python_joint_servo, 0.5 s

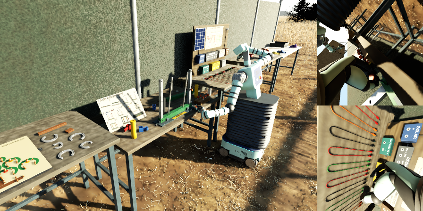R joints 103 141 -65 127 117 -93 3, 352 -536 350, -3 -72 -69, 89 30 -35, 15, tips 14 20 90, 14 59 92, 6 36 62. L joints 12 25 68 73 155 -135 -127, 382 542 32, 100 -7 1, 7 100 0, 13, tips 13 -25 105, 21 -50 106, 6 -51 105. Torso joints 125. Base. Camera -501 2184 883, 59 -70 -41, -77 -64 -2
right.servo_j([1.801, 2.453, -1.140, 2.211, 2.049, -1.620, 0.053])
right.gripper.move(0.015)
right.move_thumb(0.014, 0.020, 0.090)
right.move_index(0.014, 0.059, 0.092)
right.move_middle(0.006, 0.036, 0.062)
left.servo_j([0.215, 0.434, 1.187, 1.266, 2.704, -2.351, -2.215])
left.gripper.move(0.013)
left.move_thumb(0.013, -0.025, 0.105)
left.move_index(0.021, -0.050, 0.106)
left.move_middle(0.006, -0.051, 0.105)
torso.move(0.125)
base.move(0.000, 0.000, 0.000)

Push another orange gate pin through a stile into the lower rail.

right.move_index(0.015, 0.059, 0.091)
left.servo_j([0.237, 0.436, 1.186, 1.258, 2.679, -2.342, -2.221])
left.gripper.move(0.001)
left.move_thumb(0.014, -0.037, 0.101)
left.move_index(0.019, -0.042, 0.103)
left.move_middle(0.005, -0.047, 0.103)
